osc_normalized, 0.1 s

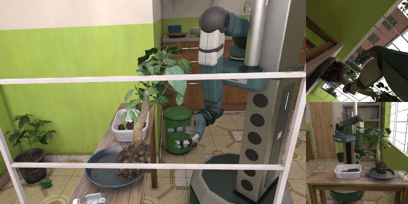R 25 519 99, 49 87 -6, -87 49 0, 80, tips 15 0 125, 24 94 126, 7 94 126. Camera -433 998 509, 71 -60 -38, -66 -75 -4

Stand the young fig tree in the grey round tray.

[-0.005, -0.004, -0.004, 0.000, 0.000, 0.000, -0.67, 0.000, 0.000, 0.000, 0.000, 0.000, 0.000, 0.000, 0.000, 0.000]
